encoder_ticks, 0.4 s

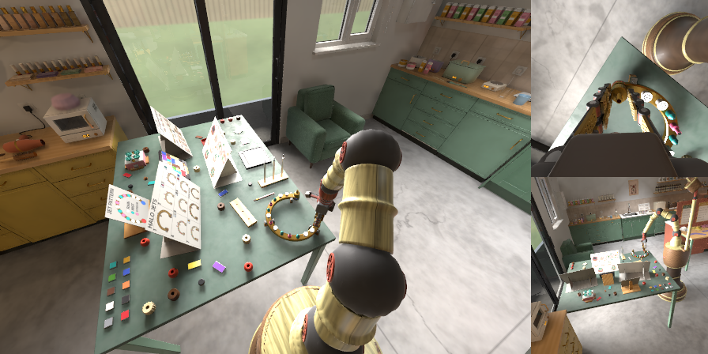R joints 38 16 40 95 0 28 103, 433 -314 72, 0 0 -100, -63 78 0, 33. Torso joints 277. Base. Camera 51 154 951, 64 -28 -72, -41 -91 0
2479,2227,2507,3129,2045,2372,3222,33,277,0,0,2048

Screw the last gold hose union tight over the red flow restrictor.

2480,2225,2509,3131,2048,2366,3228,47,277,0,0,2048
